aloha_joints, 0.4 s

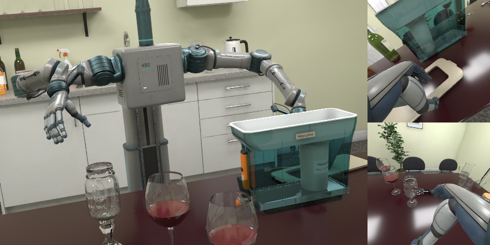R joints 135 96 54 113 50 70 -125, 550 -405 283, 31 40 -86, 75 -66 -3, 93, tips 15 -20 117, 22 114 113, 4 115 117, -12 115 114, -28 111 91. L joints 63 79 96 92 -74 -36 9, 559 364 63, -1 -21 -98, -99 17 -2, 45, tips 15 -18 122, 21 -78 123, 4 -78 123, -12 -79 119, -28 -80 107. Torso joints 795. Camera 1823 -589 572, -90 37 -23, 40 91 -8
[1.097, 1.375, 1.682, 1.610, -1.292, -0.630, 0.156, 0.48, 0.015, -0.018, 0.122, 0.021, -0.078, 0.123, 0.004, -0.078, 0.123, -0.012, -0.079, 0.119, -0.028, -0.080, 0.107, 2.365, 1.674, 0.948, 1.971, 0.879, 1.227, -2.189, 1.00, 0.015, -0.020, 0.117, 0.022, 0.114, 0.113, 0.004, 0.115, 0.117, -0.012, 0.115, 0.114, -0.028, 0.111, 0.091, 0.795]

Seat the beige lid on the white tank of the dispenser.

[1.088, 1.357, 1.677, 1.573, -1.267, -0.616, 0.114, 0.49, 0.015, -0.017, 0.122, 0.021, -0.078, 0.123, 0.004, -0.078, 0.123, -0.012, -0.078, 0.119, -0.028, -0.080, 0.107, 2.365, 1.673, 0.947, 1.970, 0.879, 1.227, -2.188, 1.00, 0.015, -0.020, 0.117, 0.022, 0.113, 0.113, 0.004, 0.115, 0.117, -0.012, 0.115, 0.114, -0.028, 0.111, 0.091, 0.795]
